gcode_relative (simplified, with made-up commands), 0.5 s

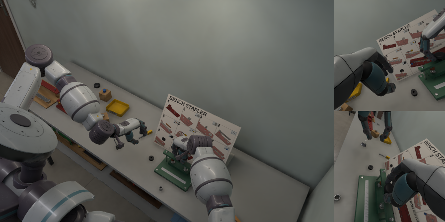R 669 -253 121, 0 0 -100, 51 86 0, 28, tips 22 34 153, 35 82 154, 9 82 154. L 621 -35 169, 31 -14 -94, -95 0 -31, 33, tips 21 -32 153, 34 -84 155, 9 -86 154. Base. Camera -37 -653 1250, 58 40 -71, 58 -82 1

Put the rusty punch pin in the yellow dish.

T1 G91 G1 X-1.8 Y-8.6 Z54.8 A0.1 B-0.6 C-0.8 S13.2
T2 G91 G1 X13.5 Y-52.4 Z-1.2 A2.2 B0.3 C0.3 S28.8
T2 M100 (thumb) -0.1 1.6 0.8
T2 M100 (index) 0.2 0.9 0.2
T2 M100 (middle) 0.3 2.5 -0.3
